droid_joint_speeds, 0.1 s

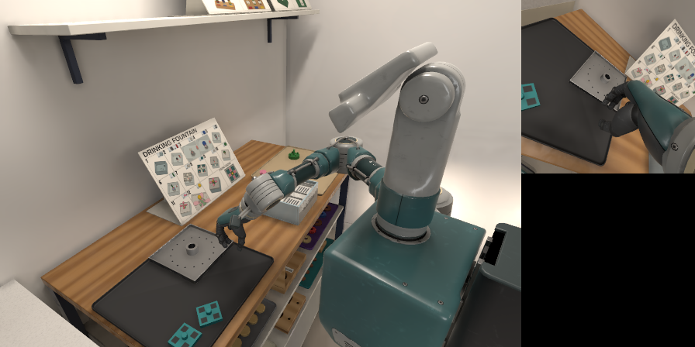R joints 84 40 -88 126 49 -82 77, 472 -17 981, -1 0 -100, 98 21 -1, 27, tips 15 26 125, 24 68 125, 6 68 125, -10 40 66, -21 39 60. Torso joints 703. Base. Camera -44 392 1565, 61 -63 -48, -73 -68 -3

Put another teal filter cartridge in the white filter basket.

[-0.12, -0.72, -0.15, -0.07, -0.26, -0.37, 0.55, 0.71, 0.000, 0.000, 0.000, 0.000, 0.000, 0.000, 0.000, 0.000, 0.000, 0.000, 0.000, 0.000, 0.000, 0.000, 0.000, 0.031, 0.000, 0.000, 0.00]
